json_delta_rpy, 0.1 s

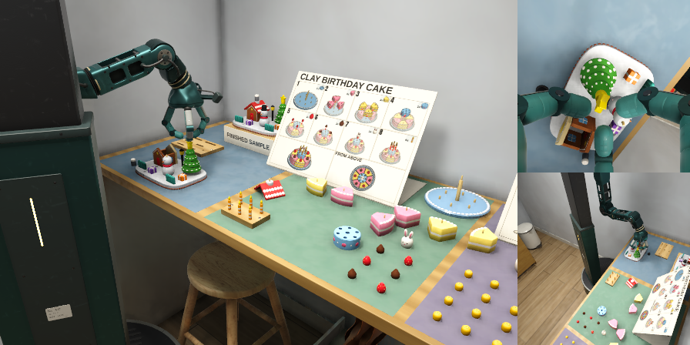R 172 -330 112, -7 2 -100, -47 88 5, 26, tips 0 -22 136, 19 11 136, -18 10 136. Base. Camera -928 -189 498, 87 -27 -41, -30 -95 0

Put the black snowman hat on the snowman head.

{"arm": {"position": {"x": 21.1, "y": -5.7, "z": 2.8}, "rotation": {"roll": 0.4, "pitch": -1.6, "yaw": 0.8}, "grip": 0.19}}
